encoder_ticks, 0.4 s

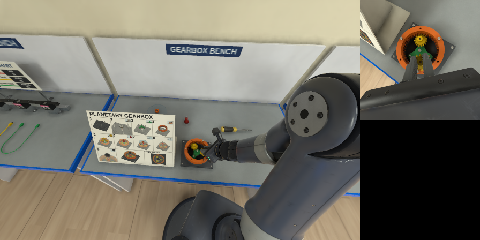R joints -26 29 128 96 24 42, 325 231 115, 17 54 -83, 96 -30 1, 15. Torso joints 534. Base. Camera 5 191 751, 53 30 -80, 49 -87 0
1754,2381,3508,3142,2325,2522,15,534,0,0,2048

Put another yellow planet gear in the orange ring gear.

1661,2434,3490,3239,2327,2437,7,534,0,0,2048
